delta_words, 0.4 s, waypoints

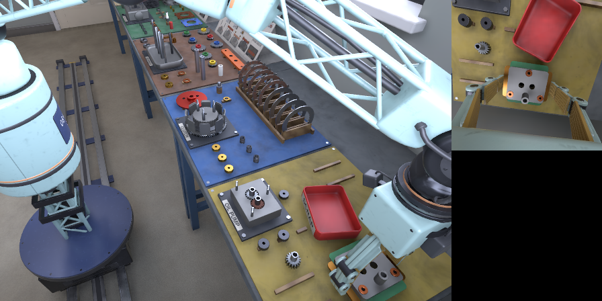R 282 563 249, 0 100 0, 91 0 41, 127. Camera 584, 0 69 72, 100 0 0

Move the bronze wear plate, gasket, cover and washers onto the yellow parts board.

R left 1 tipaway 0 open 17
